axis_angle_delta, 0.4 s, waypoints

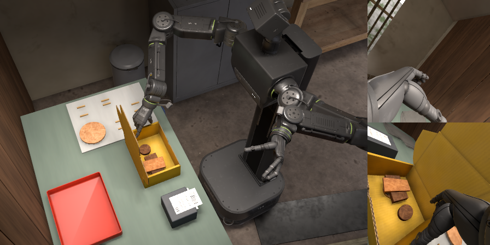R 568 -108 117, 5 -1 -100, 90 44 4, 60, tips 13 -10 103, 13 88 104, 5 37 63, -8 34 56, -18 33 50. L 427 427 549, 99 -6 -11, -6 -100 -5, 81, tips 13 10 103, 18 -89 104, 3 -90 105, -11 -90 102, -24 -88 86. Base. Camera 902 820 1547, -29 -50 -82, -89 46 3

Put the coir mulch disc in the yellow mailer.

right position: -1.4 -4.4 1.4; rotation: -0.23 0.97 0.13 0.4; gripper: 6.0; thumb: 0.1 0.0 0.0; index: 0.0 0.2 -0.1; middle: 0.0 -0.1 0.0; little: -0.1 0.0 -0.1
left position: 0.0 -0.1 0.0
